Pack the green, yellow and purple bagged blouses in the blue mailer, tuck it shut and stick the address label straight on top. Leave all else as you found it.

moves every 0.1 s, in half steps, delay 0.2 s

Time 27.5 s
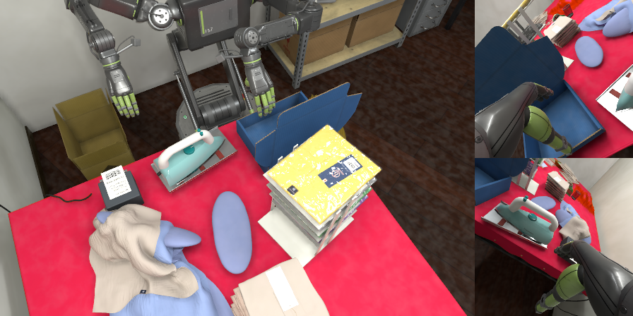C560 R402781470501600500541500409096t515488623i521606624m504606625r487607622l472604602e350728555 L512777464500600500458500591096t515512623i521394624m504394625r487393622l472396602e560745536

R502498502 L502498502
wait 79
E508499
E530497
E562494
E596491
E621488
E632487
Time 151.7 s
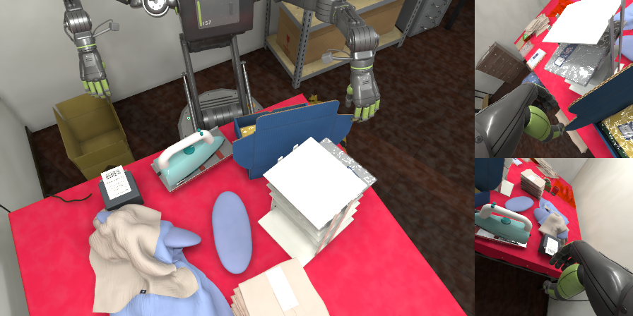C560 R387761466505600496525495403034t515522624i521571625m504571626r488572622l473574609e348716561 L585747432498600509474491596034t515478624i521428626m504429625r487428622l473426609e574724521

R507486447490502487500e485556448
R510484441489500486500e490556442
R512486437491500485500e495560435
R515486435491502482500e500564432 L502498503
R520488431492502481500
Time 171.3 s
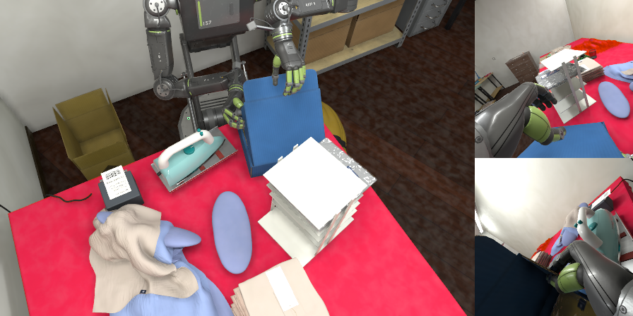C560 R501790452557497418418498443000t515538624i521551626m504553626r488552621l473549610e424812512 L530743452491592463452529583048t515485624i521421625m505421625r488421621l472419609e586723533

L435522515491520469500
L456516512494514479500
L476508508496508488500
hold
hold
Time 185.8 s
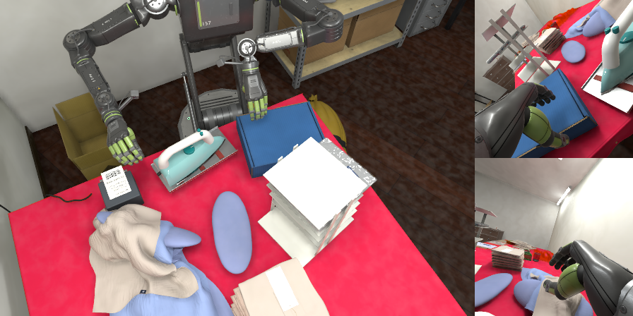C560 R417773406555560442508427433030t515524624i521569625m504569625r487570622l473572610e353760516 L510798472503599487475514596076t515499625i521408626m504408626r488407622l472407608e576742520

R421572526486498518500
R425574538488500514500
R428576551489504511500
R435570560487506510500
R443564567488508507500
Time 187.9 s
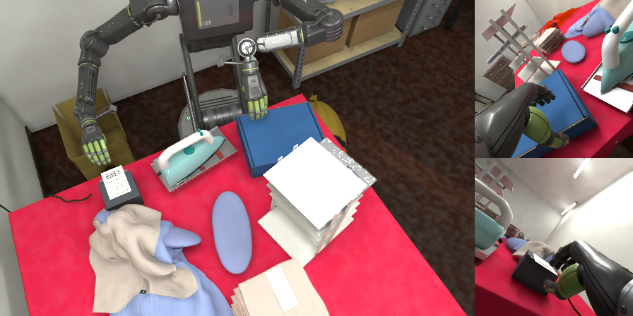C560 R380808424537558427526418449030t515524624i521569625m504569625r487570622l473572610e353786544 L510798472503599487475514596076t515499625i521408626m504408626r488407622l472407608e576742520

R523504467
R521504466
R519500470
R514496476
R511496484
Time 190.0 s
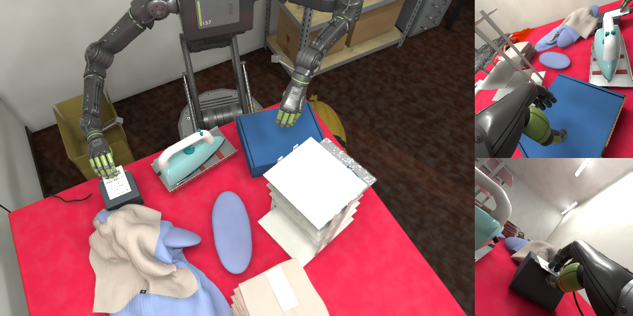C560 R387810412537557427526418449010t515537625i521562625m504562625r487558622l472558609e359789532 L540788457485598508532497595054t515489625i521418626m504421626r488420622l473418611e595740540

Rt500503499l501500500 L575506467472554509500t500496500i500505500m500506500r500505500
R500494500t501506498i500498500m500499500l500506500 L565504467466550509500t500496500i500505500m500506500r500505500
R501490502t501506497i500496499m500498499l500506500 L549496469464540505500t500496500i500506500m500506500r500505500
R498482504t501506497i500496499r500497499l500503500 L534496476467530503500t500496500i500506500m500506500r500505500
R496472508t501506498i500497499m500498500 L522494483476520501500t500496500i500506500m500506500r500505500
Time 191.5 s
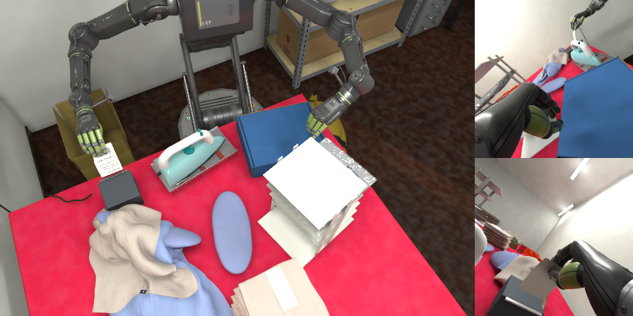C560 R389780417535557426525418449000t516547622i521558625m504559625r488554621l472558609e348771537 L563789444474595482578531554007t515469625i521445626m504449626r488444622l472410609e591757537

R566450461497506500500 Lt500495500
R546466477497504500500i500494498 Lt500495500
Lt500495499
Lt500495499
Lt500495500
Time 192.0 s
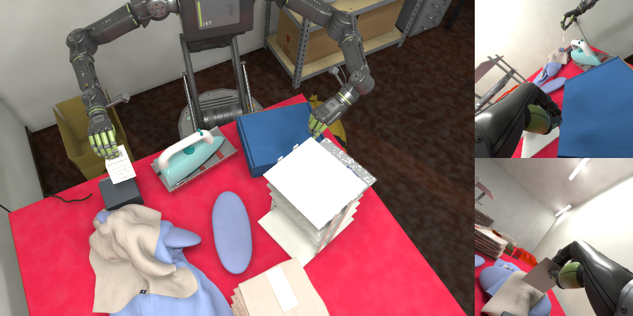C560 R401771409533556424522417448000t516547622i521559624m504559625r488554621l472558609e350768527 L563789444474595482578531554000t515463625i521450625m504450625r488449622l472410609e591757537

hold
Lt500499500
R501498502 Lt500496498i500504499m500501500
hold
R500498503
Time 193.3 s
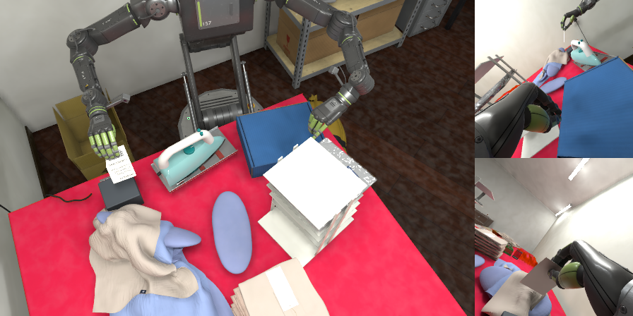C560 R401771409533556424522417448000t516547622i521559624m504559625r488554621l472558609e350769527 L563789444474595482578531554000t515460624i521449626m504450625r488449622l472410609e591757537

R612450491497508500500e548528438
R617458510497506500500e556542441
R617470523497506500500e560544446
R615480534496506498500e565544450
R613486541496506498500e570546456
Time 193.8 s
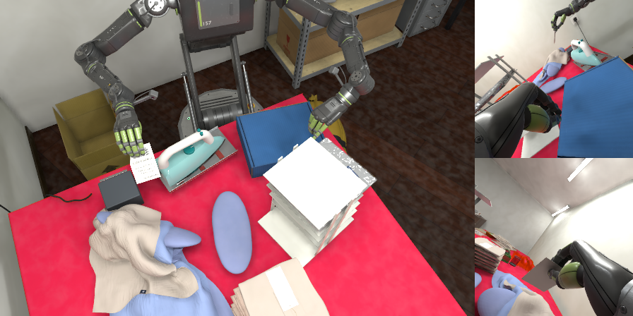C560 R427760405528555421518416448000t516547622i521559624m504559625r488554621l472558609e361773512 L563789444474595482578531554000t515460624i521449626m504450625r488449622l472410609e591757537

R611498548
R609504552499502498500
R604510556497504500500
R604516559e590546479
R605518560e591540483
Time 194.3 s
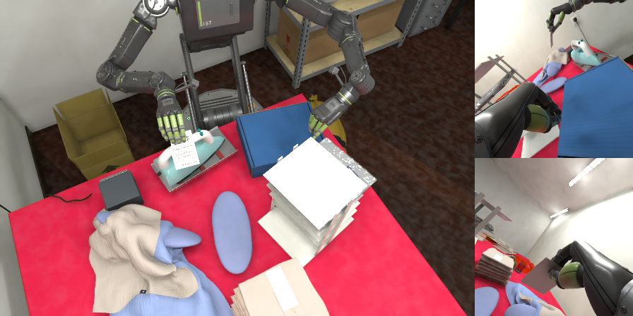C560 R457758416525553419514415449000t516547622i521559624m504559625r488554621l472558609e380786500 L563789444474595482578531554000t515460624i521449626m504450625r488449622l472410609e592757537

R603520561e595538489
R601522561498502501500e596538496
R599524560e596534504
R599526560e594528510
R599528560499500498500e589518510
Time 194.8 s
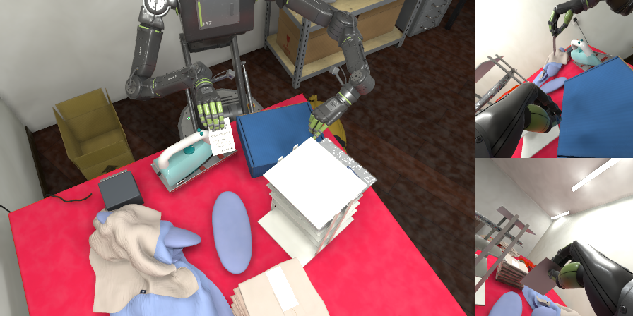C560 R485764431523552418514414450000t516547622i521559624m504559625r488554621l472558609e405797497 L564789444474595482578531554000t515460624i521449626m504450625r488449622l472410609e592757537

R598530558e586512509
R598530558497500500500e586510517
R597530559e588510525
R595530558e586504527
R589530553e576486510
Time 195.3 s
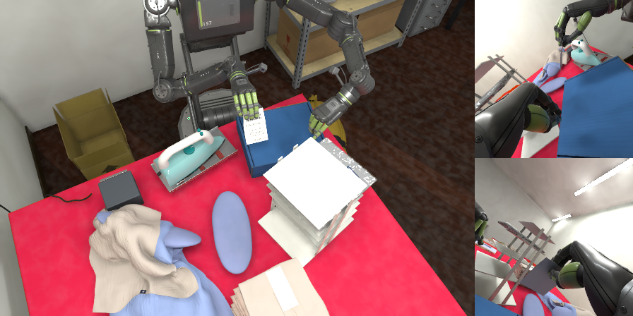C560 R512772447522551417513414451000t516547622i521559624m504559625r488554621l472558609e429803500 L564789444474595482578531554000t515460624i521449626m504450625r488449622l472410609e592757537

R577524547t500506497m500496498e563464489
R557518534497500500500e546462482
R536512523e532470485
R516506511e517482492
R504498505
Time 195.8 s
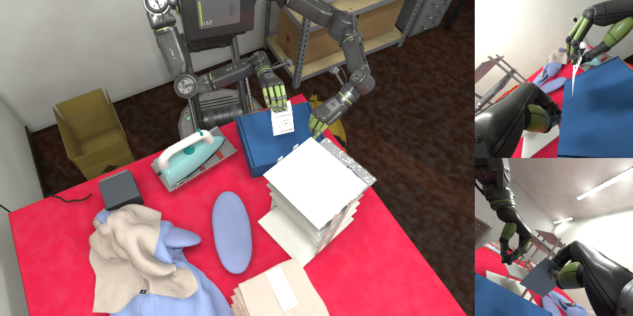C560 R535780459522550416513413452000t516547622i521558624m504559624r488554621l472558609e448798501 L564789444474595482578531554000t515460624i521449626m504450625r488449622l472410609e591757537

hold
hold
hold
hold
R496498501
R493498501
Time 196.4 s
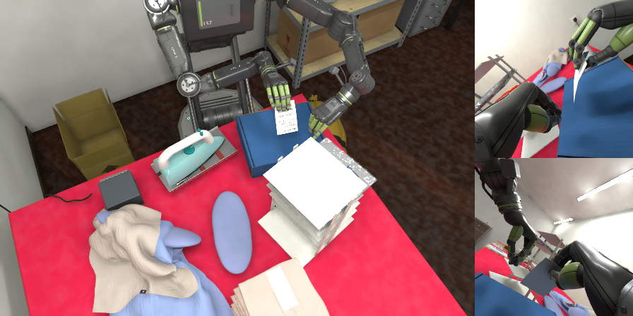C560 R538781461522550416513413452000t516547622i521558624m504558624r488554621l472558609e450796500 L564789444474595482578531554000t515460624i521449626m504450625r488449622l472410609e591757537

hold
hold
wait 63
R498504501e500496497
R499512498e498492491 L494498502
R499526496e497488487 L488500501
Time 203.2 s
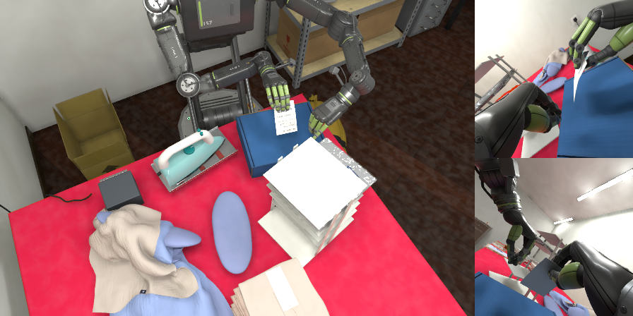C560 R537781460522550416513413452000t516547622i521558624m504558624r488554621l472558609e449796500 L564789444474595482578531554000t515460624i521449626m504450625r488449622l472410609e592757537

R499536496e497488487 L478506502
R499542498e498490491 L463512501
R498542501503500500500e497500500 L448518502
R496540505506500501500e499510508 L441522503
R496538511506500501500e499514511 L438526502
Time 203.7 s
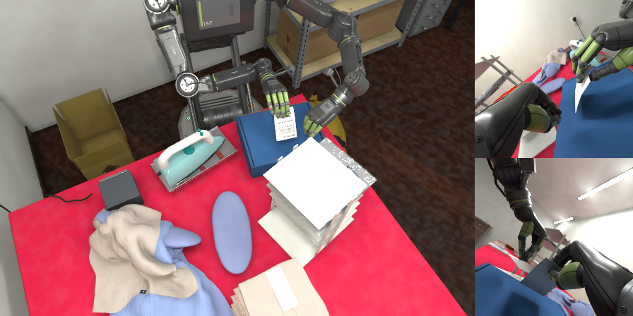C560 R538790459522550416513413452000t516547622i521558624m504558624r488554621l472558609e448793498 L558792444475595482578531554000t515460624i521449626m504450625r488449622l472410609e591758537

R495532516506500501500 L446528502
R493530518507500502500 L457526503
R495528516507500502500 L468526502
R495522514506500501500t501506498i499494498m500498499 L476526501
R496516511 L481524502
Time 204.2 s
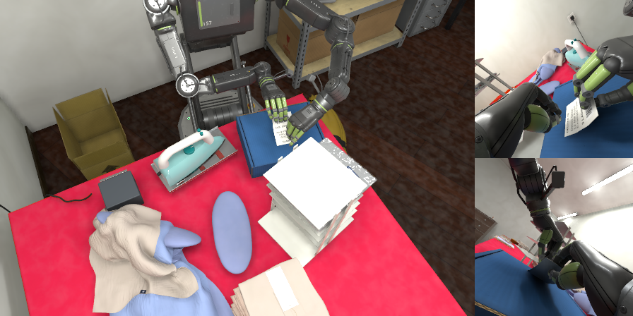C560 R537801463521555419514417447000t516547622i521558624m504558624r488554621l472558609e448797500 L545799444475595482578531554000t515460624i521449626m504450625r488449622l472410609e590762536

R495510506503500500500 L484520502
L487512500
L490508500
hold
hold
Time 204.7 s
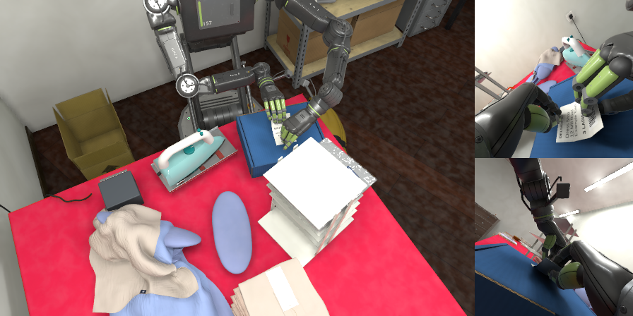C560 R536804464521558421515418444000t516547622i520558624m504559624r488554621l472558609e447799502 L541805444475595482578531554000t515460624i521449626m504450625r488449622l472410609e589766536

hold
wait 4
L497498502
L497502502
L498504501
L498504501
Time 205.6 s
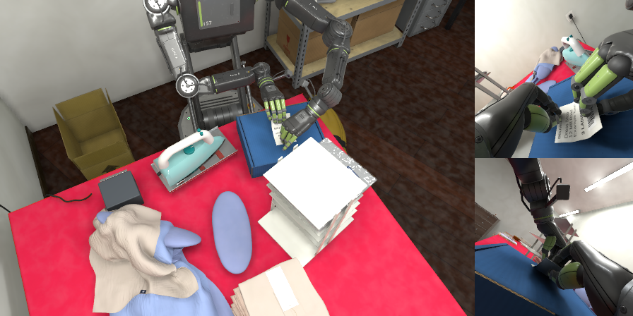C560 R536804464521558421515418444000t516547622i520558624m504559624r488554621l472558609e447799502 L541806444475595482578531554000t515460624i521449626m504450625r488449622l472410609e589766536

L497506502
L497506502t501494498i499504498m500501499
Lt501489496i499507497m500503498
L496506501t502487495i499508497
L496506501
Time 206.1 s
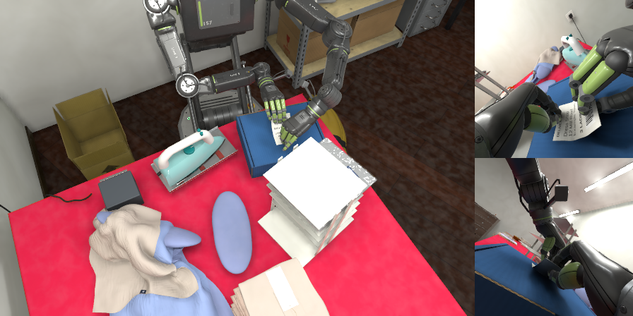C560 R536804464521558421515418444000t515547622i520558624m504558624r488554621l472558609e447799502 L541807444475595482578531554000t515458624i521449625m504451625r488449622l472410609e588767536

hold
Lt501489496
Lt501490496i500508497
hold
Li500507497
hold
Lt501491496
Rt500503499i500497499m500499500
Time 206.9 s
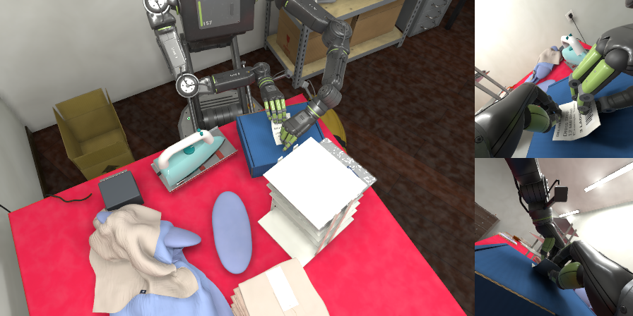C560 R536804464521558421515418444000t515547622i520558624m504558624r488554621l472558609e447799502 L541807444475595482578531554000t515456623i522449626m504451625r488449622l472410609e588767536

Rt499500500i500499500m500499500 Lt501492496
Rt500498500i500502500m500502500r500502500l500502500 Li499506498
Rt500496500i500504500m500505500r500505500l500505500
Rt500483501i500512500m500511500r500509500l500511500 Lt500492496
Rt500477501r500510500l501509500
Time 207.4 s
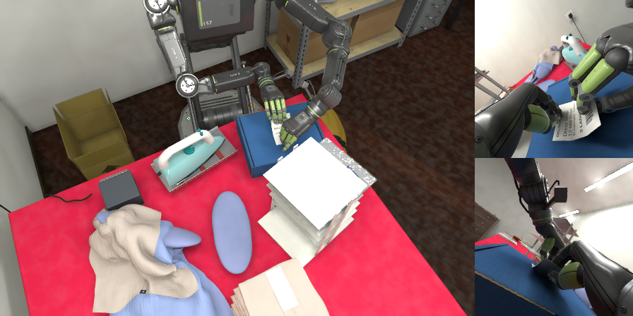C560 R536804464521558421515418444000t515545623i520559625m504559624r488555621l472559609e447799502 L541807444475595482578531554000t515456622i523449626m504451624r488449622l472410609e588767536

Rt500477501i501506501m500505501r500511501l500509500
Rt499483500 Li499505498
Rt499486500 Lt500493497
Rt499487500
Rt498487501
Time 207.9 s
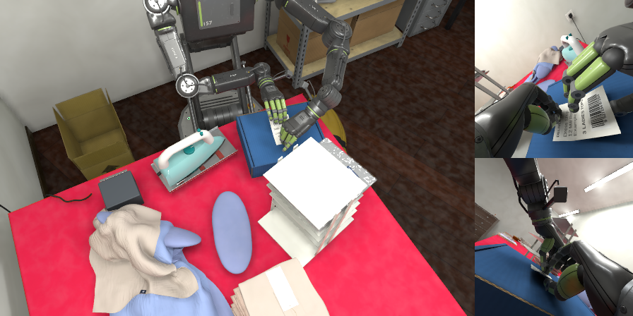C560 R536804464521557421514418445028t516525623i521569626m504569625r488569622l472572609e447799502 L541807444475595482578531554000t515456622i523449625m504451624r488449622l472410609e588767536

Lt500493496
hold
Rt498488502 Lt500496498i499503499m500502500
R496502508 Lt499503501i500499501m500500501
R494500515t498489502 Lt499501500i499500500m500501500
R490498523 Li500501499
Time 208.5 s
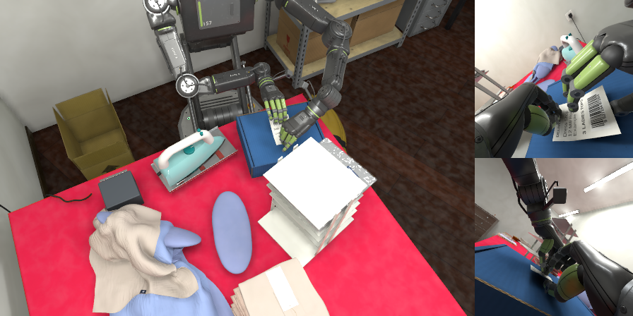C560 R536804464521557421514418445030t516523623i521569626m504569625r488569622l472572609e447799502 L541808444475595482578531554000t514456621i523449625m504451624r488449622l472410609e588767536

R487496533t498493502 Lt500494498i499504498m500502499
R481494538t499495501e494504502 Lt500491497i500505498m500502499
R475490540t499497501 Li499505498
R465486530t500499500 Lt499500500i500501500m500500499
R454482513t501505500 Lt499503501i499500500m500499500
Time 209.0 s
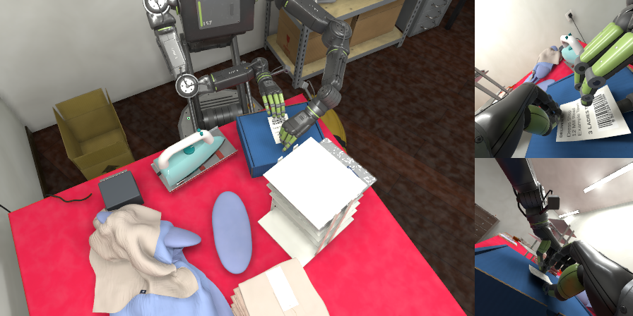C560 R534803470521557421515418444036t514518625i521569626m504569625r488569622l472572609e446800503 L541808444475595482578531554000t514457621i522449625m504451625r488449622l472410609e588767536

R446482499t501508499 Lt499503501
R444484490t501507499e451496480 L498498501
R453492488 Lt500497499i500503499m500502499
R467504490 Lt500492497i499506498m501503499
R481516495
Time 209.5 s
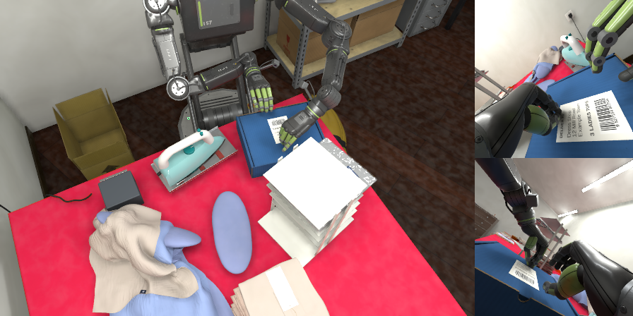C560 R521799472521557421515418445031t515523625i521569626m504569625r488569622l472572609e434801499 L540808444475595482578531554000t514457621i522448626m504450625r488449622l472410609e588767536

R492522499 Lt500496498i499504498m500502499
R497520502 Lt499503501i500501500m499500500
R497514502 Li501500500
R498508501 Li500501500
Lt499500500m501501499
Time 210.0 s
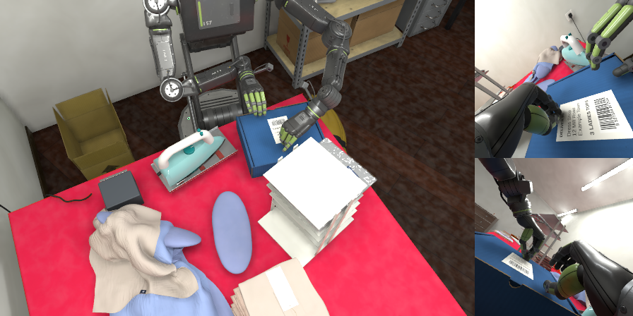C560 R518803471521557421515418444030t515524625i521569626m504569625r488569622l472572609e431802500 L541808444475595482578531554000t514456621i522449625m504451625r488449622l472410609e588767536

Lt500495498i499505498m501503499
Lt500492497i499506497m501503498
Lt500495499i499504498m500502499
Lt499502501i499500500m500501500
Lt499503501m500501500
Li500501500m500501500
R497500502
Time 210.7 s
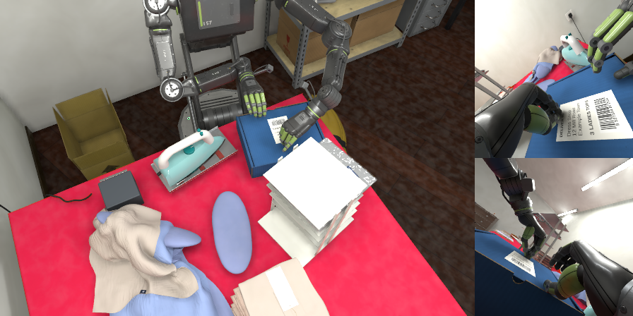C560 R518804471521558421515418444030t515524624i521569626m504569625r488569622l472572609e431803500 L541808444475595482578531554000t514456621i522448626m504450625r488449622l472410609e588767536

R497504502 Lm500501499
R498510501 Lt500496498i499504498m500502498
R497512500 Lt500493497i499506497m500503498
R497512500 Lt499501501i499501500m500501500
R498512497t501495501 Lt499503501
Rt501492501
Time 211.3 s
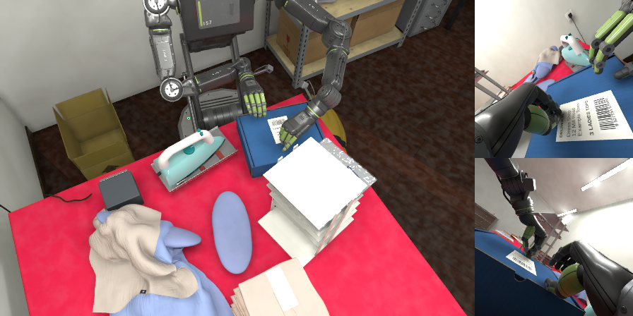C560 R518805472521557421515418444025t514528624i521569626m504569625r488569622l472572609e431803501 L541808444475595482578531554000t514456621i522450625m504450625r488449622l472410609e588767536

Rt501491501
Rt501490501
Rt502489501 Lt499501501
R498512497t502488501 Lt499500500i500502499
Rt502487502 Lt500495499i500505498m500502499
Rt502486502 Lt500491497i499507497m501503498
Rt502485502 L496500505t500495499i499504499m501502499
Rt502484502 L494502512t499502501i500501500m500500499
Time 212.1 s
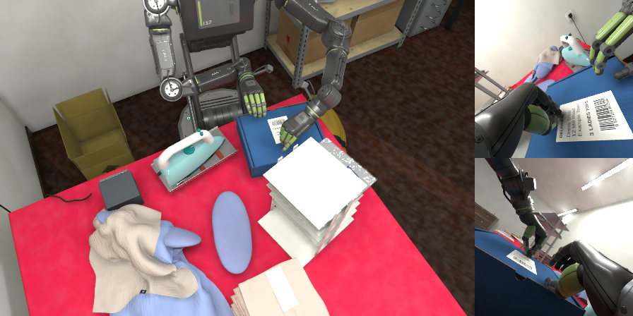C560 R518805472521558421514418444024t514530623i521569626m504569625r488569622l472572609e431803501 L541807444475595482578531554000t513457622i522450625m504450625r488449622l472410609e588767536

Rt503483501 L493502521
Rt503483501 L491504527m500501499
Rt503482501 L490504533t500497499i499504498m500503499
Rt503482501 L489504539t501493497i499507497m500504499
Rt503481501 L489504539i499506497m500504498
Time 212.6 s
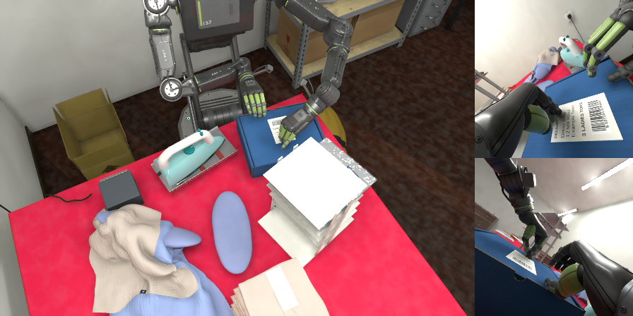C560 R518805472521558421514418444026t515528624i521569626m504569625r488569622l472572609e431803501 L539808448475595482578531554000t513456622i522449626m504449625r488449622l472410609e590767539

R499512498 L489504539t502492497
Rt503480501 L489504539i499504498
L487504538t503492497
Rt502480501 L487504535t503491497
L491504530
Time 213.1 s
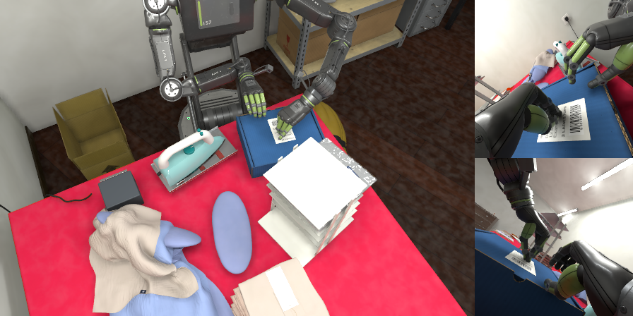C560 R518805471521558421514418444028t515526624i521569626m504569625r488569622l472572609e431803501 L537808457475595482578531554000t512456621i522453625m503450625r488449622l472410609e595767546

R498512501 L493504523t504491498
L495504516
Rt502480501 Lm501504498
Rt503480501 L496504505t504491497i499505498
Rt503479501
